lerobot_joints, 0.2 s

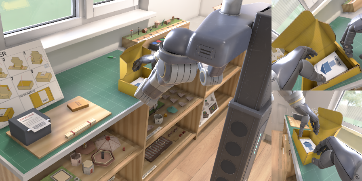R joints 47 32 -9 66 69 -106 -69, 463 -316 832, 0 50 -87, 62 68 39, 15, tips 15 32 124, 21 62 126, 4 62 125, -12 63 122, -27 65 109. L joints -37 47 -40 65 -18 -89 72, 481 -191 854, 19 1 -98, -98 -5 -19, 80, tips 15 -2 126, 21 -96 126, 4 -98 126, -13 -96 121, -28 -97 106. Torso joints 547. Base. Camera -336 979 1572, 52 -69 -50, -78 -62 6
{"right_j1.pos": 47.4, "right_j2.pos": 32.3, "right_j3.pos": -8.6, "right_j4.pos": 65.5, "right_j5.pos": 68.5, "right_j6.pos": -106.3, "right_j7.pos": -69.5, "right_grip.pos": 16, "right_thumb_x.pos": 14.9, "right_thumb_y.pos": 31.7, "right_thumb_z.pos": 124.3, "right_index_x.pos": 21.2, "right_index_y.pos": 61.7, "right_index_z.pos": 125.5, "right_middle_x.pos": 3.9, "right_middle_y.pos": 62.0, "right_middle_z.pos": 125.3, "right_ring_x.pos": -12.3, "right_ring_y.pos": 62.7, "right_ring_z.pos": 121.7, "right_little_x.pos": -27.0, "right_little_y.pos": 65.0, "right_little_z.pos": 109.3, "left_j1.pos": -36.7, "left_j2.pos": 46.8, "left_j3.pos": -39.7, "left_j4.pos": 65.4, "left_j5.pos": -17.8, "left_j6.pos": -88.7, "left_j7.pos": 71.5, "left_grip.pos": 83, "left_thumb_x.pos": 15.2, "left_thumb_y.pos": -1.7, "left_thumb_z.pos": 126.3, "left_index_x.pos": 21.0, "left_index_y.pos": -95.7, "left_index_z.pos": 126.0, "left_middle_x.pos": 4.1, "left_middle_y.pos": -97.7, "left_middle_z.pos": 125.6, "left_ring_x.pos": -12.6, "left_ring_y.pos": -95.9, "left_ring_z.pos": 121.2, "left_little_x.pos": -28.0, "left_little_y.pos": -97.3, "left_little_z.pos": 106.0, "t1.pos": 547.2, "forward.pos": 0.0, "left.pos": 0.0, "turn_left.pos": 0.0}

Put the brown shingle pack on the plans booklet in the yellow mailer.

{"right_j1.pos": 47.3, "right_j2.pos": 31.9, "right_j3.pos": -9.0, "right_j4.pos": 65.2, "right_j5.pos": 67.3, "right_j6.pos": -105.6, "right_j7.pos": -69.8, "right_grip.pos": 12, "right_thumb_x.pos": 14.6, "right_thumb_y.pos": 31.7, "right_thumb_z.pos": 124.3, "right_index_x.pos": 20.4, "right_index_y.pos": 54.7, "right_index_z.pos": 123.5, "right_middle_x.pos": 4.0, "right_middle_y.pos": 61.7, "right_middle_z.pos": 124.8, "right_ring_x.pos": -12.3, "right_ring_y.pos": 62.9, "right_ring_z.pos": 121.7, "right_little_x.pos": -27.0, "right_little_y.pos": 64.9, "right_little_z.pos": 109.3, "left_j1.pos": -34.0, "left_j2.pos": 45.0, "left_j3.pos": -40.7, "left_j4.pos": 74.3, "left_j5.pos": -16.3, "left_j6.pos": -95.2, "left_j7.pos": 68.6, "left_grip.pos": 91, "left_thumb_x.pos": 15.2, "left_thumb_y.pos": 5.3, "left_thumb_z.pos": 124.3, "left_index_x.pos": 21.0, "left_index_y.pos": -95.7, "left_index_z.pos": 125.0, "left_middle_x.pos": 4.1, "left_middle_y.pos": -96.7, "left_middle_z.pos": 124.6, "left_ring_x.pos": -12.6, "left_ring_y.pos": -91.9, "left_ring_z.pos": 121.2, "left_little_x.pos": -28.0, "left_little_y.pos": -95.3, "left_little_z.pos": 107.0, "t1.pos": 546.5, "forward.pos": 0.0, "left.pos": 0.0, "turn_left.pos": 0.0}
